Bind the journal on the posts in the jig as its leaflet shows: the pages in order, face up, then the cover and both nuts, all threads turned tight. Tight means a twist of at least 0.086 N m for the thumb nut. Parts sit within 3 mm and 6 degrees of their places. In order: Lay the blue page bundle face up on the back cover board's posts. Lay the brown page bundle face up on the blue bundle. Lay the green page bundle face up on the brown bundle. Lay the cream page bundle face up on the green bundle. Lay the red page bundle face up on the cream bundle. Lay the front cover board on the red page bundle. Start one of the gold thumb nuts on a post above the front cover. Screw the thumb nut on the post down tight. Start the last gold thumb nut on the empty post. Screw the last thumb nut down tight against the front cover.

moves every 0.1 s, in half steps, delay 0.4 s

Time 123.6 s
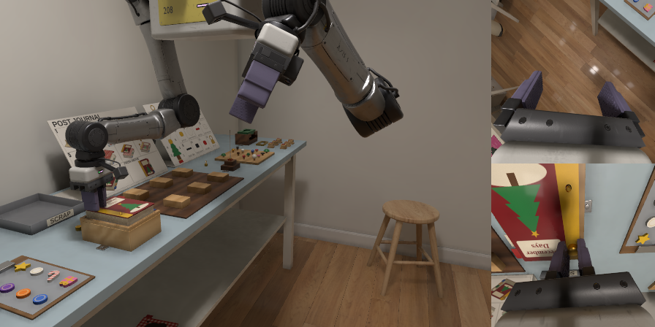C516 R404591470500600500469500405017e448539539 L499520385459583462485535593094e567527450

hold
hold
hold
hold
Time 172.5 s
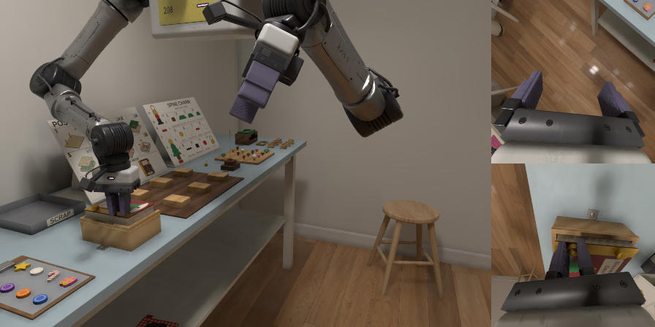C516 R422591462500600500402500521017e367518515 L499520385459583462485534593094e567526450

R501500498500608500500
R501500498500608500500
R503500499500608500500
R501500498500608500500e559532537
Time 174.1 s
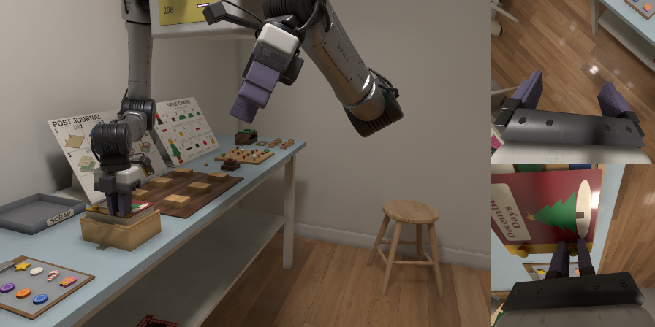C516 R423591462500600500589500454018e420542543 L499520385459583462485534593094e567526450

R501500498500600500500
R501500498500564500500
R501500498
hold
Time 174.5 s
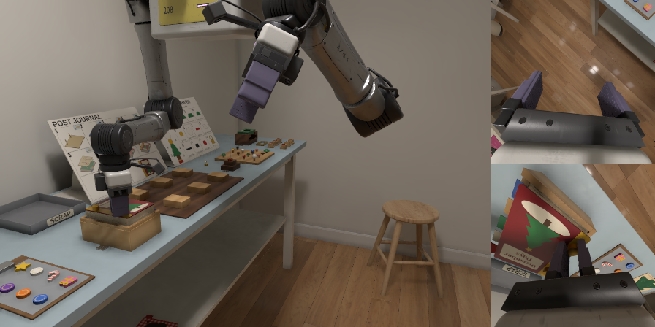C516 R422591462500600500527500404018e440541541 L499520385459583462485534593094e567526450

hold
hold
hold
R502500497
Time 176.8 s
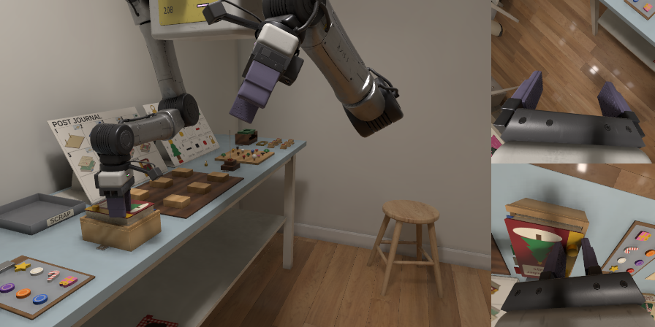C516 R423591462501600500499500400029e447539539 L499520385459583462485534593094e567526450

R508444507502470501540
R509450508500464500540
R510458511500464500540
R511466509500464500540
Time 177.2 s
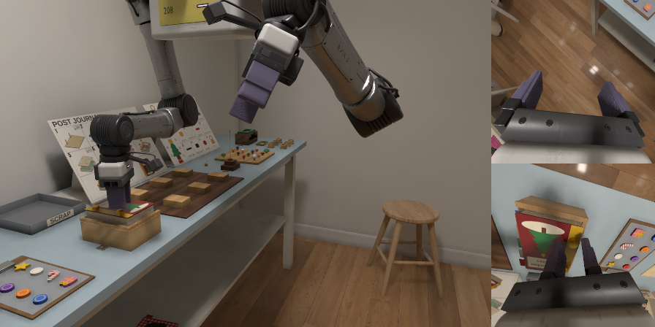C516 R423583462500600500505500400034e446540540 L499520385459583462485534593094e567527450

R511470509500464500533
R510472511500464500500
R512474512501464498500
R511476509501470498500
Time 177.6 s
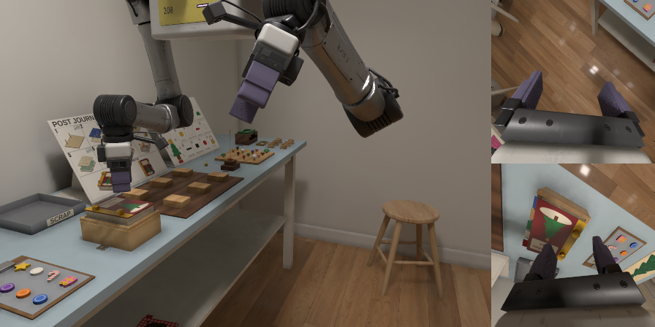C516 R426573464500600500532500405070e442541543 L499520385459583462485534593094e567527450

R509480508500476500500
R508486507500482500500
R504490505500488500500
R502496501500494500500
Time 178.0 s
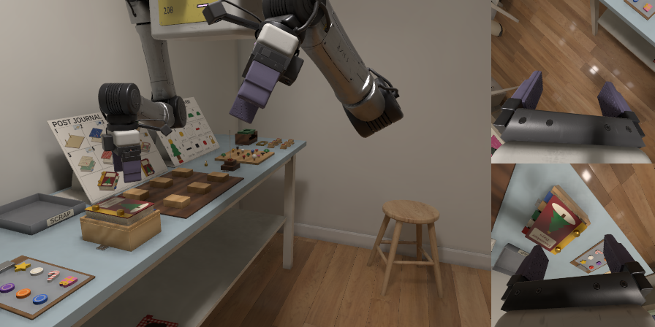C516 R428567466500600500555500416094e437541545 L499520385459583462485534593094e567527450

hold
hold
hold
R498504499500476500460
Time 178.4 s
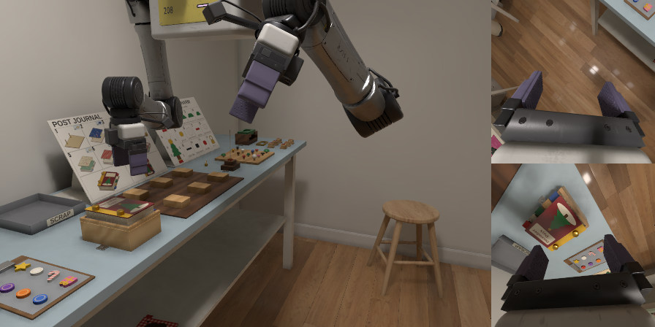C516 R429565467500600500563500422094e435541546 L499520385459583462485534593094e567527450

R497510498500448500460
R493514496500432500460
R492518493500424500500
R492520490500414500500
R490520489501406498460
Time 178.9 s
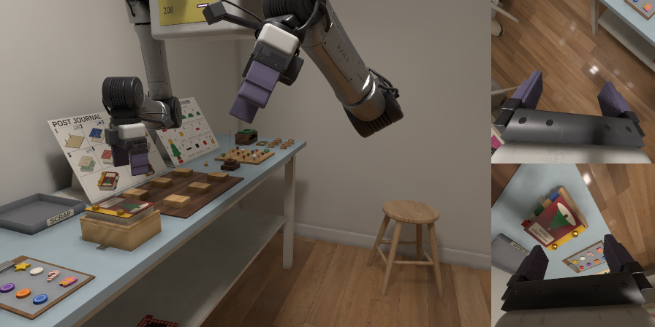C516 R429565467500600500569500427094e433542546 L499520385459583462485534593094e567527450

R487522490501398498460
R487522490500394500462
R487524490500390500500
R488526488501388498500
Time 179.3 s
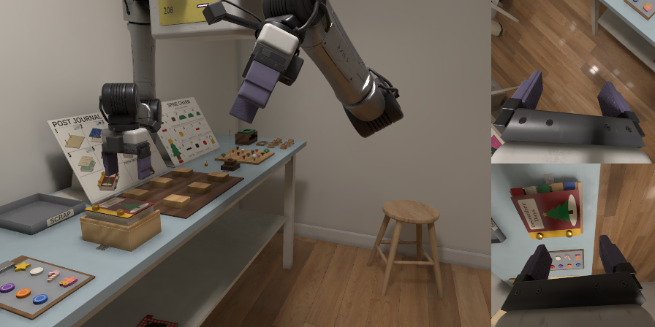C516 R427570465500600500599500486072e412541544 L499520385459583462485534593094e567527450

R490524489499386497500
R491524492498386499500
R491524495500388500500
R493522496501392498500
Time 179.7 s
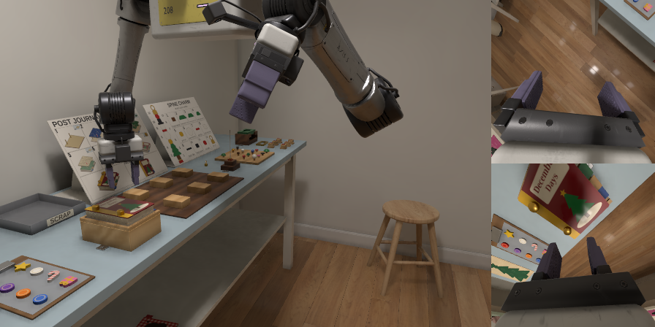C516 R425574464499600500584500554040e397538540 L499520385459583462485534593094e567527450

R498522496501396498500
R500520500500402500500
R500520500500410500500
R500518500500418500500
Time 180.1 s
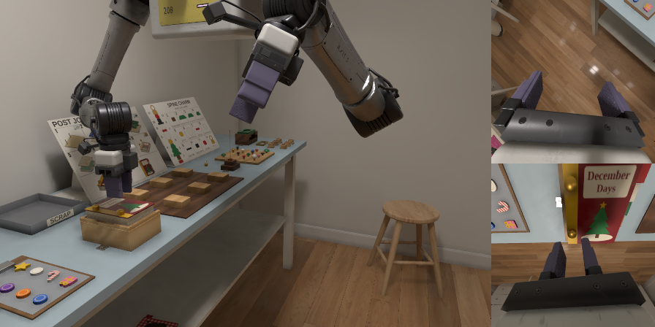C516 R423580462500600500515500599029e382531532 L499520385459583462485534593094e567527450

R500514500498428499500
R500512500501442498500
R500516500501466498500
R501518498
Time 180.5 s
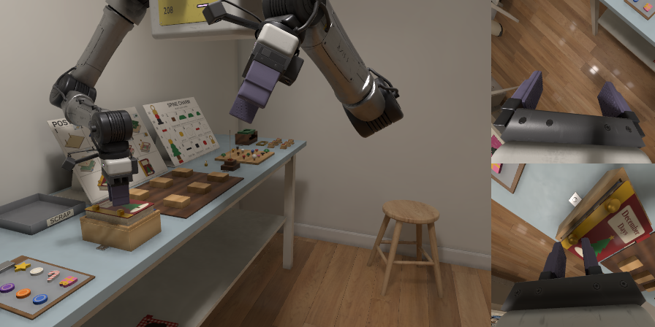C516 R423584462500600500444500583029e373525525 L499520385459583462485534593094e567527450

R502518501
R500512500
R500508500
hold
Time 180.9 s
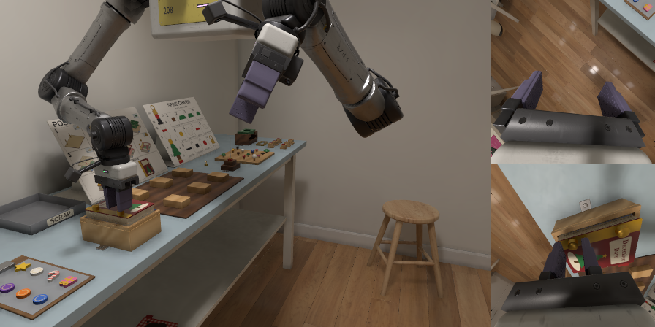C516 R422588461500600500414500552029e370521520 L499520385459583462485534593094e567527450

hold
hold
R498500499499498502471
hold
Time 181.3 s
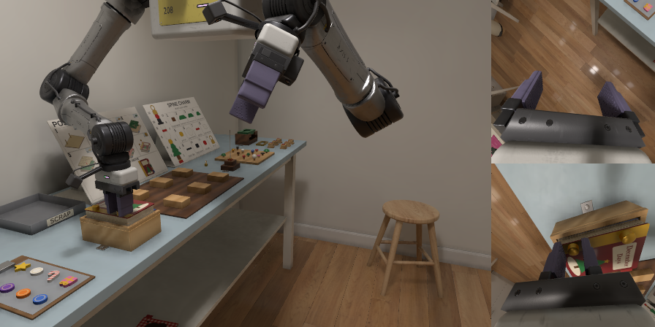C516 R423591461500600500414500551029e370522520 L499520385459583462485534593094e567527450

hold
R500498500500508500500
R500498500500546500500
R500500500500588500500
R502502501500608500500
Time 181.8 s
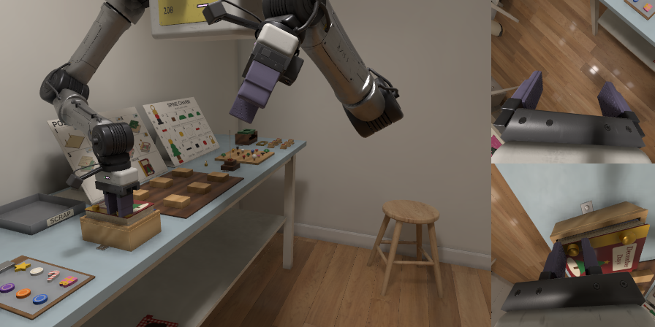C516 R423591461500600500414500551029e370522520 L499520385459583462485534593094e567527450

R502502501500612500500
R503502499500612500500
R503502499500612500500e557536540
R503502499497612501500
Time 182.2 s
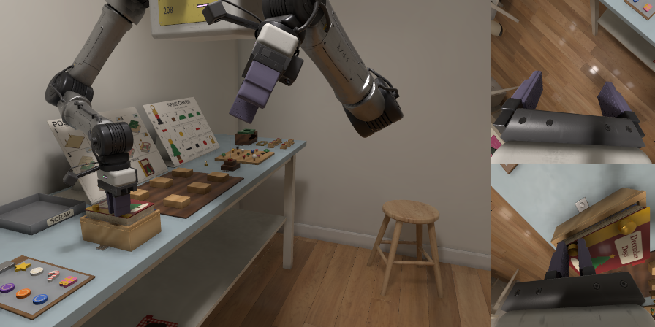C516 R422591462500600500444500583017e376527526 L499520385459583462485534593094e567527450

R503500499499612502500
R501500498500612500500
R501502498500612500500
R500502500500612500500
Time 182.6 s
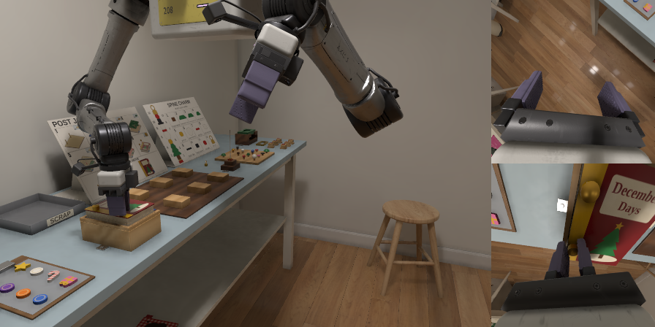C516 R422591462500600500524500597018e387534535 L499520385459583462485534593094e567527450

R500500500500612500500
R500500500500610500500
R501500498500610500500
R501500498500612500500
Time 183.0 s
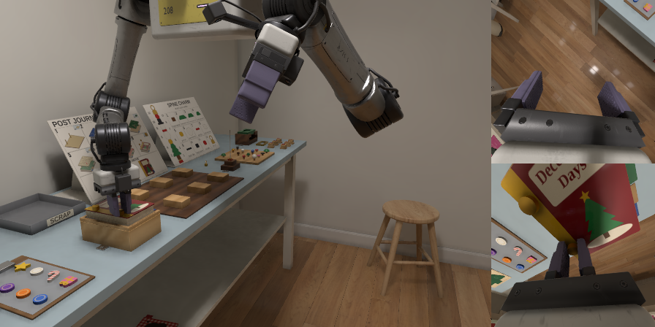C516 R423591462500600500583500556017e398538539 L499520385459583462485534593094e567527450

R502502501500612500500
R502502501500612500500
R503500499500612500500
R503500499500612500500
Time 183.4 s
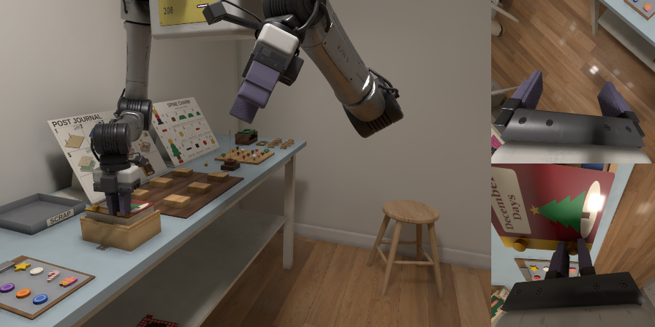C516 R422591461500600500594500466017e420542543 L499520385459583462485534593094e567527450

R501500498500604500500
R501500498500566500500
hold
hold
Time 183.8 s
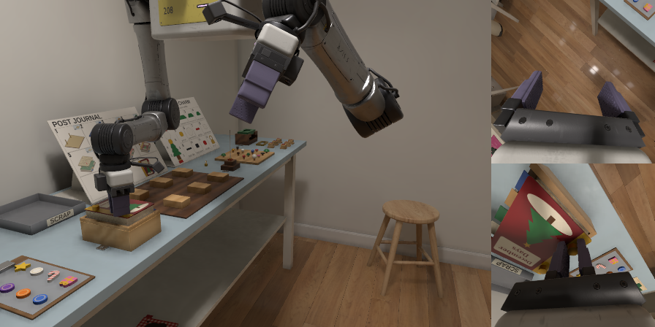C516 R422591462500600500547500412017e436542542 L499520385459583462485534593094e567527450

R501500498499500502500
hold
hold
hold
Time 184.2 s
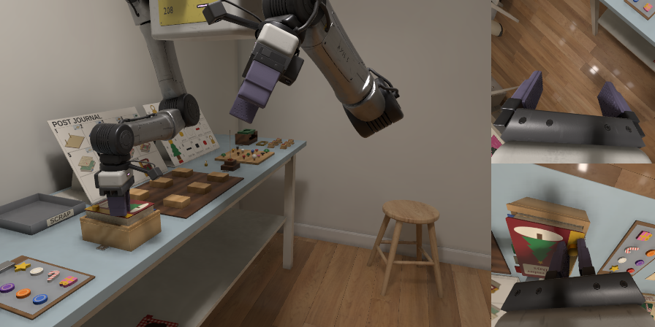C516 R422591462500600500499500400017e448540539 L499520385459583462485534593094e567527450

hold
R501500498500504500500
R501500498498508499500
R501500498498510499500
R501500498500508500500
R501500498500506500500
